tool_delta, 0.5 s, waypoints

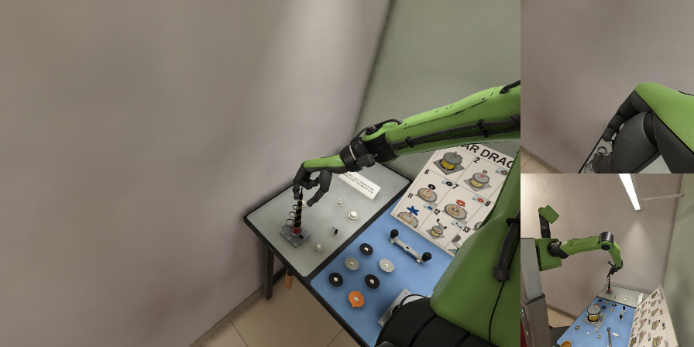R 103 495 419, -34 86 -37, -77 -2 64, 12, tips 15 28 124, 15 66 126, 7 44 75, -10 40 66. Base. Head -27 44. Camera 694, -1 70 72, 100 2 0

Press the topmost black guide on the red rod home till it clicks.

R498497505500500500507t500500500i496513501m500500500r500500500 B500500500
